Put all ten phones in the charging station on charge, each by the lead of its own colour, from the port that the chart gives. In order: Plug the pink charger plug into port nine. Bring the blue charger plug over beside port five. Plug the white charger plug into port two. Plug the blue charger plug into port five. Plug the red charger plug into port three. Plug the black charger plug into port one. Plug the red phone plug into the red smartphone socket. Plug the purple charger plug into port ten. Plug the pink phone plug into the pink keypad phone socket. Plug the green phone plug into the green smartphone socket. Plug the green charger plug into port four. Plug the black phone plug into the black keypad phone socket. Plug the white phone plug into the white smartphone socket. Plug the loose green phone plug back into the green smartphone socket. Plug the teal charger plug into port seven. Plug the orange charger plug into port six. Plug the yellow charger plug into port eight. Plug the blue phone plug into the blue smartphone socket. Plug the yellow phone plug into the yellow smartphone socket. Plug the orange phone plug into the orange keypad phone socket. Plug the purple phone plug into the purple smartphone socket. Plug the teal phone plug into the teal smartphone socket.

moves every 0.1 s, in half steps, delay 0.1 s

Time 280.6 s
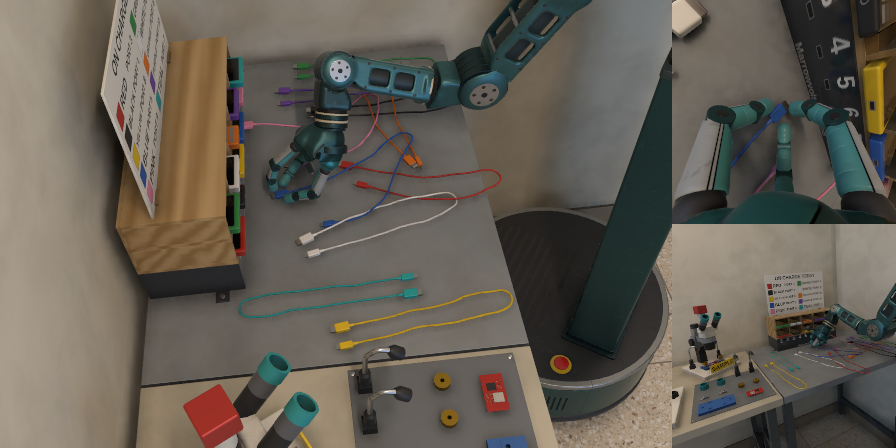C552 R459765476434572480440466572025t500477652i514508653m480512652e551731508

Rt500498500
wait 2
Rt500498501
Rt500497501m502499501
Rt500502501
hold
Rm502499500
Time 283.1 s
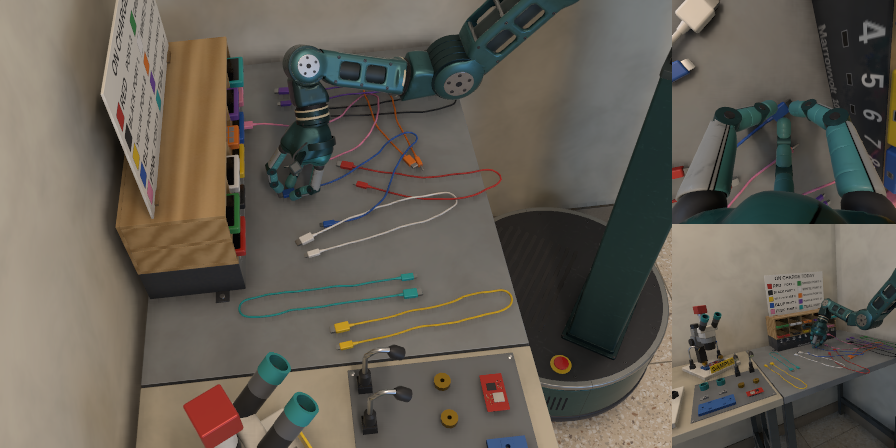C552 R462765477464593491434481573015t500482653i514508653m488507652e536719504

R500504500508502473500
R498504499508500473500
R496504499506500473500m501500500
R496504499505500474500
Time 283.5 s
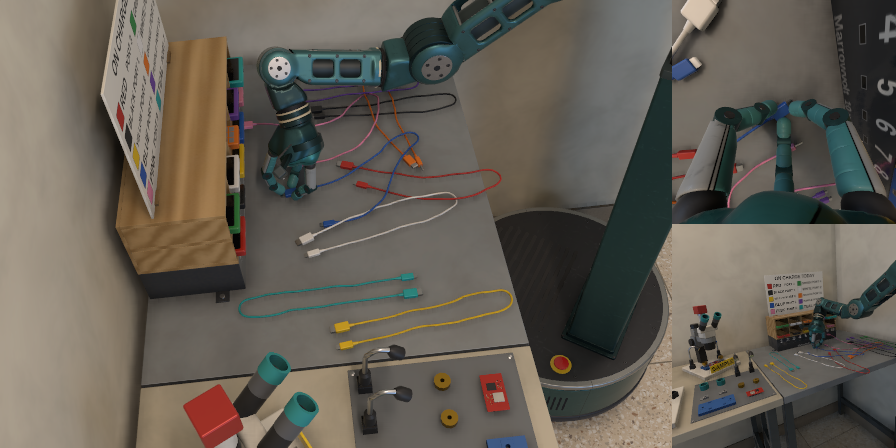C552 R462765477483599496431492572015t500481654i514508652m488507652e525706502

R498504499505500483500m500500501
Rt500501500
hold
Rt500502500
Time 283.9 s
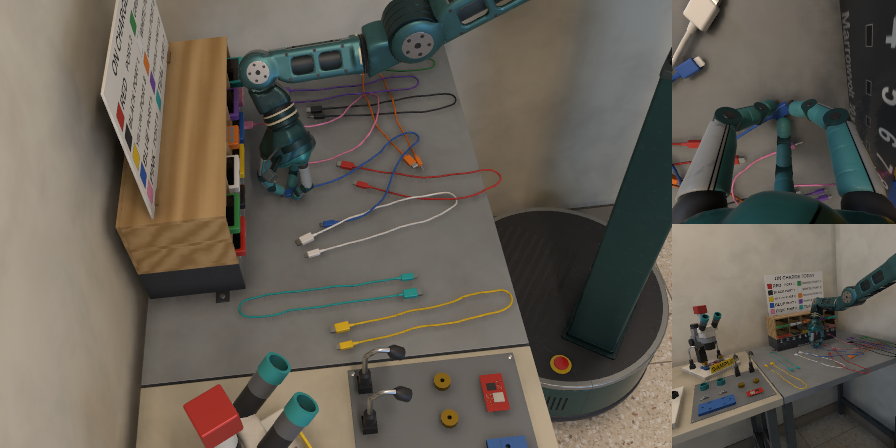C552 R462765477491600498431495572016t500481654i514508652m488507653e520697501

Rm500500499
hold
hold
hold
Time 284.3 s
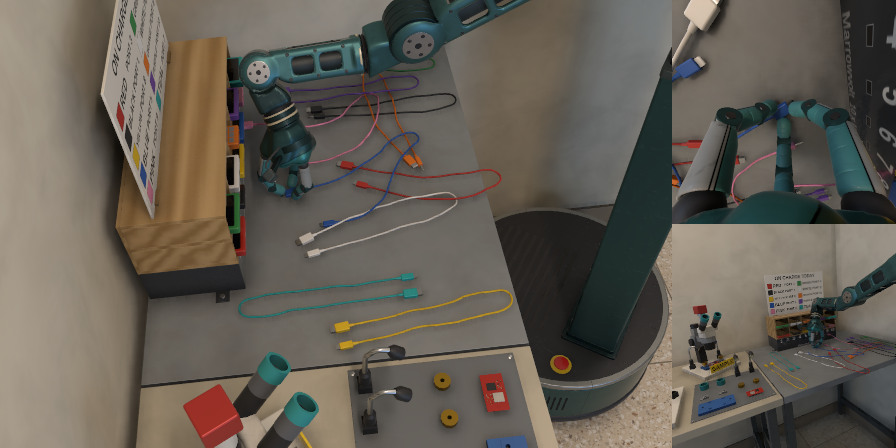C552 R462765477491600498431495572015t500482654i513508652m487507652e520697501

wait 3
Rt500496500m498501500
Rt500497499
Rt500497499m498501500
Rt500498500m498501500
Rt500499501m498501500
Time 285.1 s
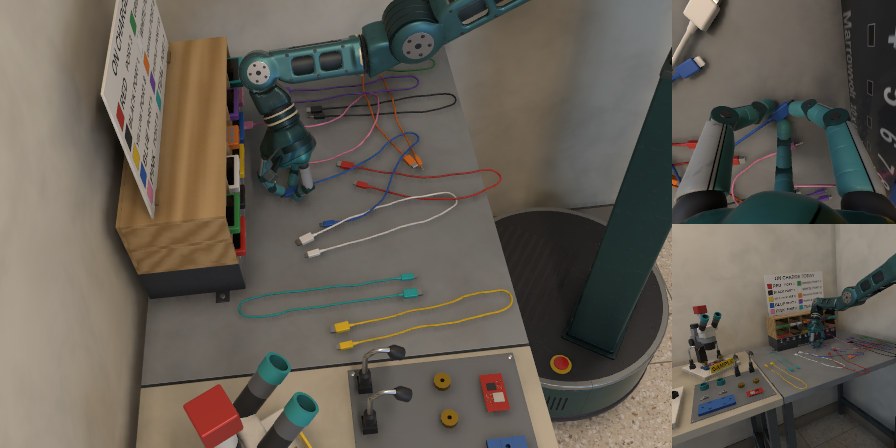C552 R462765477491600498431495572020t500478654i514508652m485509652e520697501

Rm497502500
hold
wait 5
Rt500506499m505497501
hold
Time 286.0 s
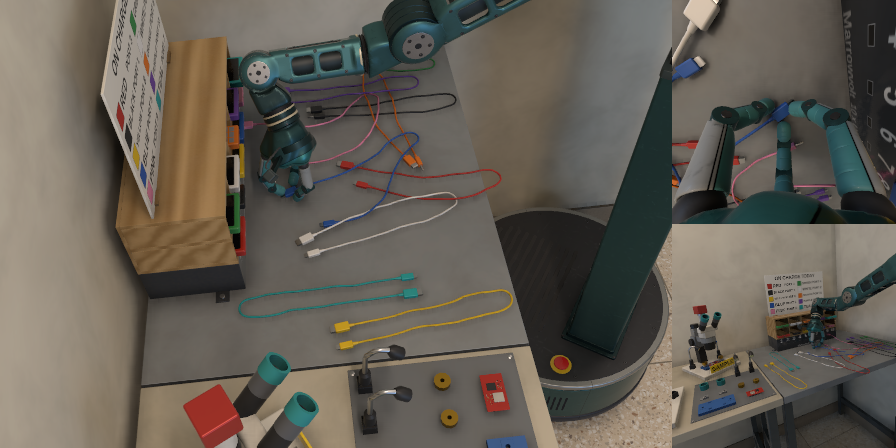C552 R462765477491600498431495572019t500481654i514508652m484509653e520697501

Rt500505499
Rt500505498m505497499
Rt500507496m508496498
Rt500509495m508495497
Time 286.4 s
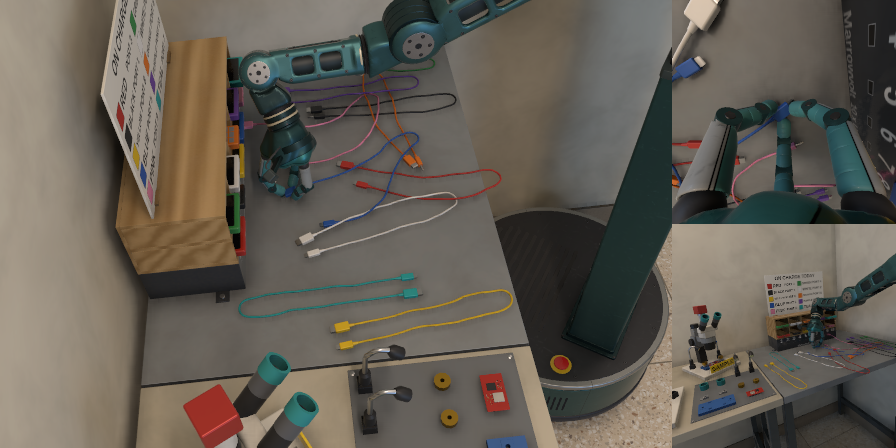C552 R462765477491600498431495572016t500483653i514508652m487508654e520697501

Rt500510494m509495496
Rt500511494m510494495
Rt500512495
hold
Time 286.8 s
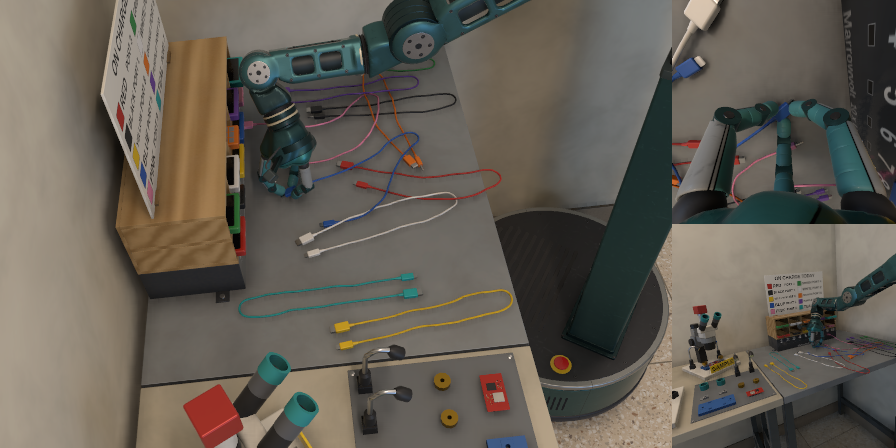C552 R462765477491600498431495572015t500483652i514508652m487508654e520697501

hold
R500500500
R499492502
R499480502t500501500
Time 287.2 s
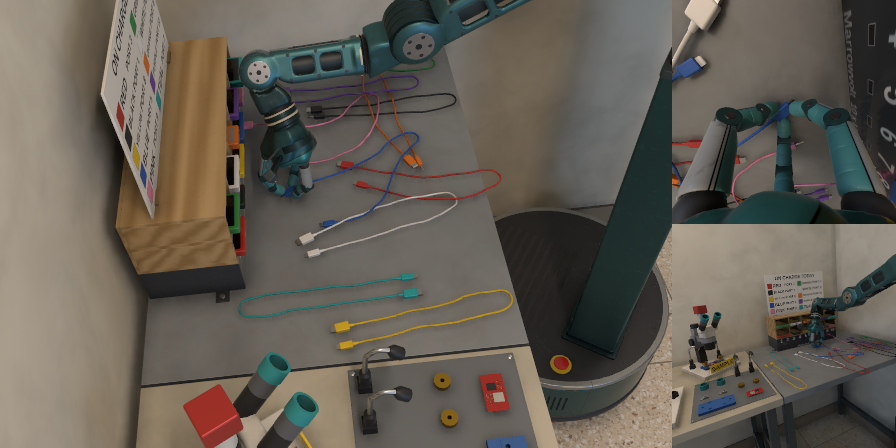C552 R462764477491600498431495572015t500484652i514508653m486508654e520698501

R500472500
R500480500
Rt500505498m507496496
Rt500508496m505497497
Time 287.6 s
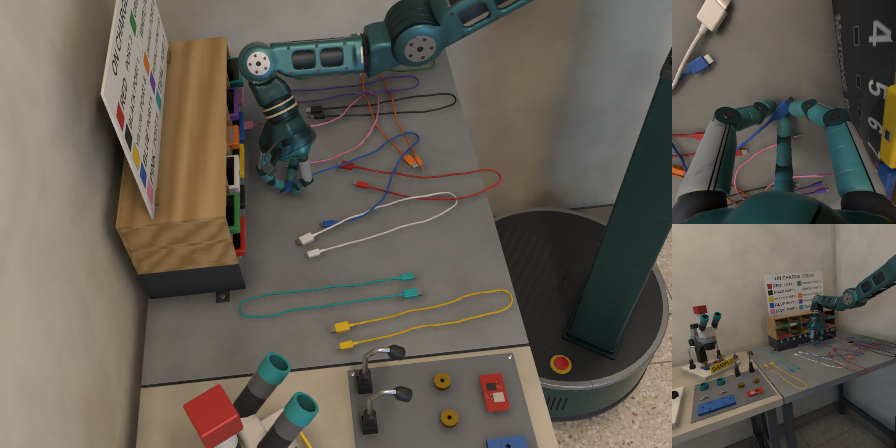C552 R462761477491600498431495572016t500480654i514508653m489506653e521699501

Rt500512495
Rt500514494i495497500m504497498
Rt500515493
Ri495497499m506497497
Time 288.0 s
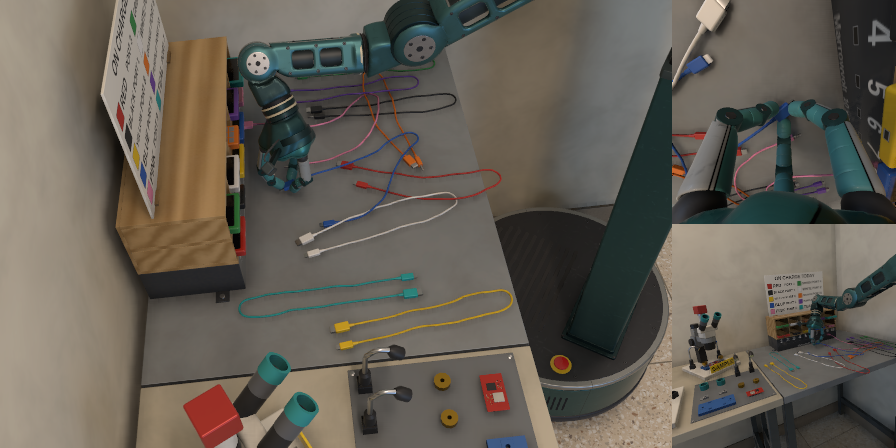C552 R462761477491600498431495572012t500487651i511506653m484509655e521699501

Rt500510495i494497499
Rt500506497i494496498
Rt500503499i493496498m507496497
hold
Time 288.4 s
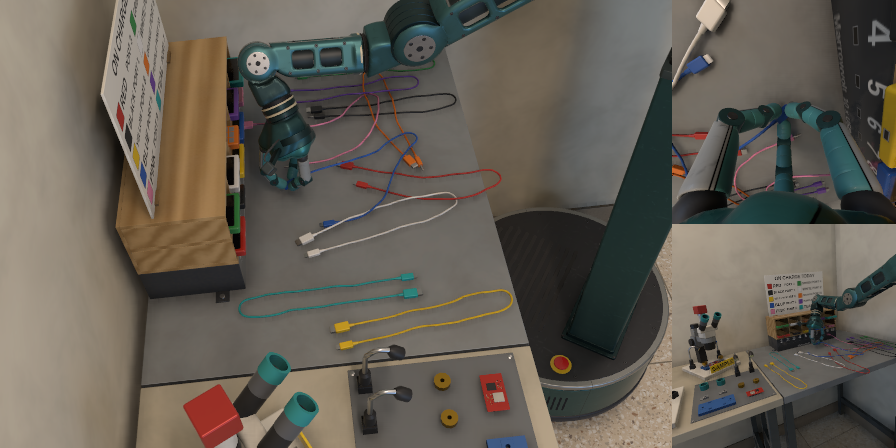C552 R462761477491600498431495572012t500487651i509505654m483510655e521699501

hold
Rt500496501i501501499
Rt500494502i504502500m506497498
Rt500493502i505503500m505497498
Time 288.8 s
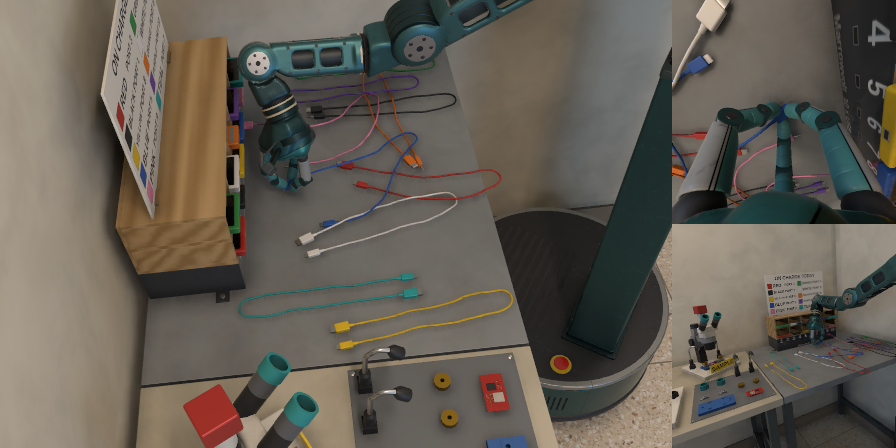C552 R462761477491600498431495572014t500482653i509505653m485508655e521699501

Ri502501499
Rt500502500i499499499
Rt500507498i497498499
Rt500511496
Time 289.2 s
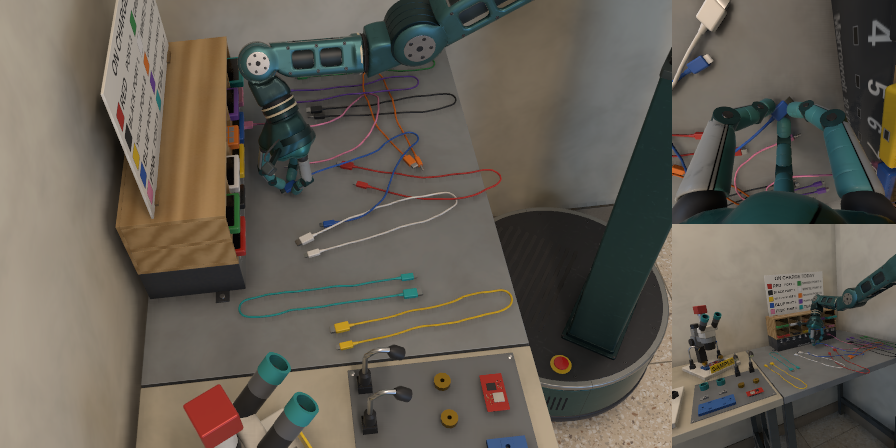C552 R462761477491600498431495572014t500481654i511506653m487508654e521699501

R498496499499500502500t500513495m502499499
R494484498498500508500t500513494i498499500
R488472497498502516500i497498500
R480470496496502528500t500506496i496498499
